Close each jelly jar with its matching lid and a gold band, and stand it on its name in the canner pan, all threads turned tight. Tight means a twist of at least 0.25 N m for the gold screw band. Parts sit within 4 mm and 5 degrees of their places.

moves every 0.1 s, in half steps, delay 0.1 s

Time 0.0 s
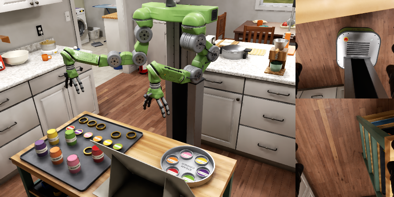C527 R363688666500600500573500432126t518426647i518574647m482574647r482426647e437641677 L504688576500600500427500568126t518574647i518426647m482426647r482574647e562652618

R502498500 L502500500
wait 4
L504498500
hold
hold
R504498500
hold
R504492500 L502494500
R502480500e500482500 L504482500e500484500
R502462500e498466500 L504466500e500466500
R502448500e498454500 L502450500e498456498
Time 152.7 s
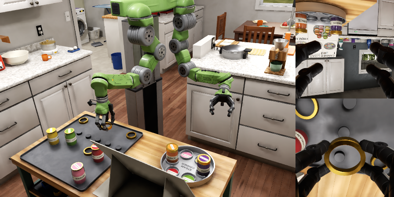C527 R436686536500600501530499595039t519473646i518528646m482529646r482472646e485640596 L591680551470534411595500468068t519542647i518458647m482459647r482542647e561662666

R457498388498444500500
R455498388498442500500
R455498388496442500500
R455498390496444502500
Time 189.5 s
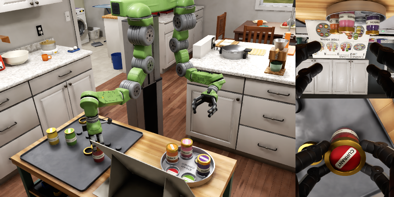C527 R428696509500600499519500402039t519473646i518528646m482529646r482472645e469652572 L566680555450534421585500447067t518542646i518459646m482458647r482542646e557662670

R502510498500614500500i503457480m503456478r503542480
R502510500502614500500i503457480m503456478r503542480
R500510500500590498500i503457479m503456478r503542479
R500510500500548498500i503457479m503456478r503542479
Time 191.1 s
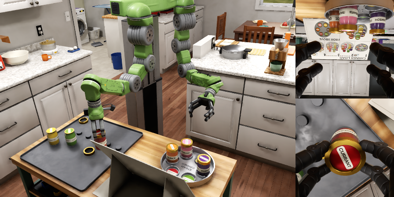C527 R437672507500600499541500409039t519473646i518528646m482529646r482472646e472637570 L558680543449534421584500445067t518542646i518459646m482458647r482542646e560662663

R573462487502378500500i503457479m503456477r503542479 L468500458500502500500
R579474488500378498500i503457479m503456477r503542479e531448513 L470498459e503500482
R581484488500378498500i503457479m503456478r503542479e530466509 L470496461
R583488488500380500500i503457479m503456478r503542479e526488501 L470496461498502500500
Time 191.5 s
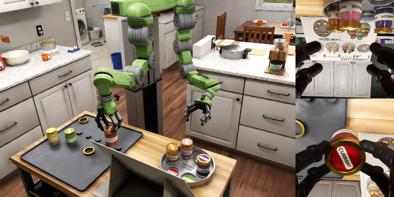C527 R453667503500600500596500473039t519473646i518528646m482529646r482472646e478628573 L552680534448534422583500445067t518542646i518459646m482458647r482542646e561662656

R583494488500380500500i503457479m503456478r503542479e524502497 L470498461
R581496488500380498500i503457479m503456477r503542479e522500497 L470498461500502500500
R581496488500378498500i503457479m503456477r503542479e522500495 L470498461
R581496488500378500500i503457479m503456478r503542479e522500493 L468498460
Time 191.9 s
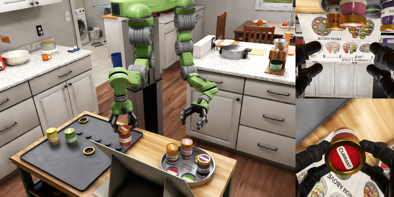C527 R467666500500600500589500545039t519473646i518528646m482529646r482472646e482628572 L546680526447534423582500443067t518542646i518459646m482458647r482542646e561662651

R583496488500378500500i503457479m503456478r503542479e514502495 L470498461e498476460
R583496488500380498500i503457479m503456478r503542479e523498487 L470496461500502500500
R581496488500380498500i503457479m503456477r503542479e523496485 L470496461
R581498488500380498500i503457479m503456477r503542479e523496485 L470502461
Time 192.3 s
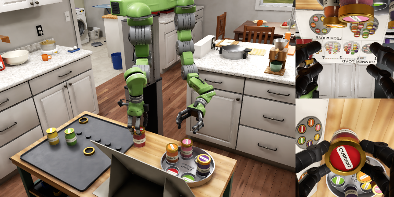C527 R486667497499600501513499599039t519473646i518528646m482529646r482472646e488628570 L539680516446534423582501442067t518542646i518459646m482458647r482542646e561658641

R581494486498378498500i503457479m503456478r503542479e525490483 L470496459
R583496488498378498500i503457479m503456478r503542479e525488483 L470498461
R581496488498378498500i503457479m503456478r503542479e527486483 L468498462500502498500
R581494490498380500500i503457479m503456477r503542479 L468498460
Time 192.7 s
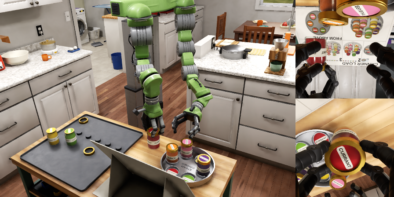C527 R503667493500600501433499574039t519473646i518528646m482529646r482472646e493626567 L532680507445534424581500442067t518542646i518459646m482458647r482542646e559655632

R581494488498380500500i503457479m503456477r503542479 L470496461
R575496489500390498500i503457479m503456477r503542479 L470498461
R560498491500410498500i503457479m503456478r503542479 L470498463
R540496496498442498500i503457479m503456478r503542479 L472498465
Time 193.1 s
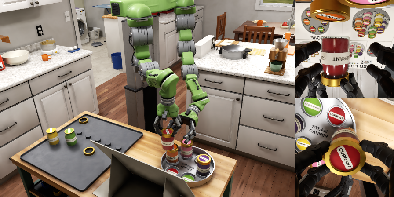C527 R518667490500600501400499507039t519473646i518528646m482529646r482472646e498621563 L526680498445535424581500442067t518542646i518459646m482458647r482542646e557650623

R518496501498472498500i503457479m503456477r503542479 L475498471
Ri503457479m503456477r503542479e502512494 L481496477e495482478
Ri503457479m503456477r503542479 L485496483e495476472
Ri503457479m503456478r503542479 L488496489e497478478
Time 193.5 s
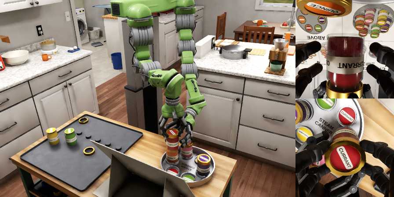C527 R520667490500600500400500494039t519473646i518528646m482529646r482472646e499622562 L522680492445535424581500442067t518542646i518459646m482458647r482542646e556646617

Ri503457479m503456478r503542479
Ri503457479m503456477r503542479 L500502504500500500500
Ri503457479m503456477r503542479
Ri503457479m503456477r503542479
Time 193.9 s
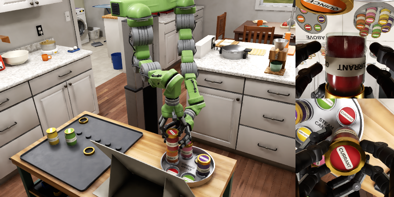C527 R520667490500600500400500495039t519473646i518528646m482529646r482472646e499622562 L521680491445535424581500442067t518542646i518459646m482458647r482542646e556644615

Ri503457479m503456478r503542479
Ri503457479m503456478r503542479
R498494504i503457479m503456477r503542479
Ri503457479m503456477r503542479
Ri503457479m503456477r503542479
Ri503457479m503456477r503542479
Ri503457479m503456477r503542479
Ri503457479m503456477r503542479 Lt500497500i500503500m500503500r500497500
R500496504500502500500i504457479m503456477r503542479 Lt500492500i500509500m500508500r500491500
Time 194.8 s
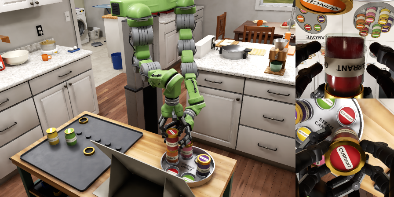C527 R520667490500600500400500495039t519473646i518528646m482529646r482472646e499622562 L521680491445535424581500442066t518542646i518459646m482458647r482542646e556644615

R500496504500504500500i504457480m503456478r503542479 Lt500488500i500512500m500512500r500488500
R500496504500506500500i504457480m503456478r503542479 Lt500496500i500502500m500503500r500496500
R500496504500508500500i504457479m503456477r503542479 Lt500491499i500513498m500513498r500487498
R500496504500518500500i504457479m503456477r503542479 Lt500479494i500531491m500530491r500470491
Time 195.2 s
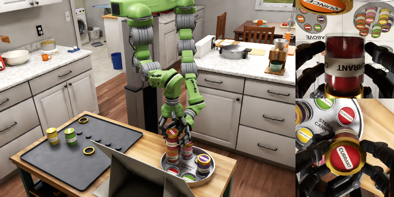C527 R520667490500600500400500499039t519473646i518528646m482529646r482472646e499622562 L521680491445535424581500442053t518535647i518465646m482465647r482535647e556644615

R500496504500534500500i504457479m503456477r503542479 Lt500468488i500545481m500545481r500456481
R498496504500560502500i504457480m503456478r503542479 Li500544481r500456481
R498496504500582502500i504457480m503456478r503542479
R498496504500600500500i504457480m503456478r503542479
